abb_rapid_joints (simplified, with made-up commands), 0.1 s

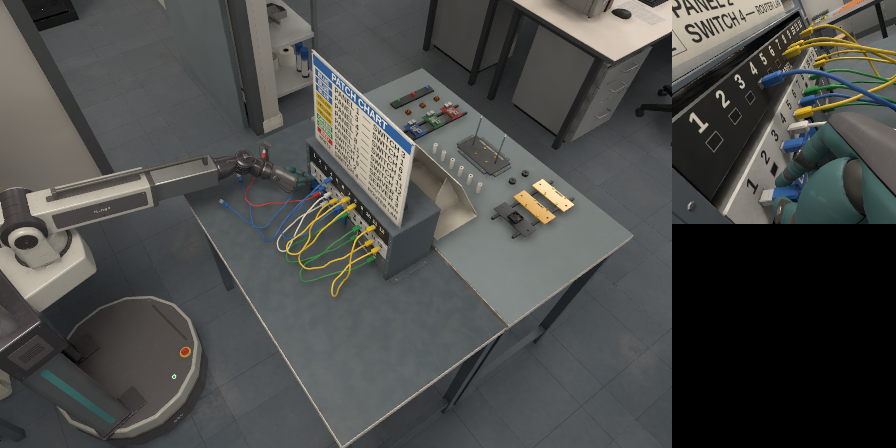R joints 18 80 179 -67 -36 154, 817 -360 137, 88 -22 -42, -27 -96 -5, 0, tips 10 43 119, 15 64 122, 7 33 70, -8 29 64, -17 31 56. Torso joints 704. Base. Camera 29 -1194 1400, 44 40 -80, 67 -74 0
MoveAbsJ [18.5,80.2,178.6,-67.3,-36.4,153.8], v10, fine, tool0;
g_MoveTo 0.0;
Set_thumb [9.6,42.9,118.8];
Set_index [15.5,64.0,122.5];
Set_middle [6.8,32.8,70.1];
Set_ring [-8.0,28.8,64.3];
Set_little [-16.7,30.7,56.4];
Set_torso [703.8];
Set_base [0.0,0.0,0.0];

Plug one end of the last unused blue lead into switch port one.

MoveAbsJ [18.0,80.7,185.9,-65.1,-37.2,153.5], v300, fine, tool0;
Set_thumb [21.0,77.6,95.2];
Set_index [24.7,18.3,98.2];
Set_middle [6.8,32.7,69.8];
Set_ring [-8.6,29.0,62.8];
Set_little [-15.8,30.8,57.0];
Set_base [0.1,0.1,0.0];
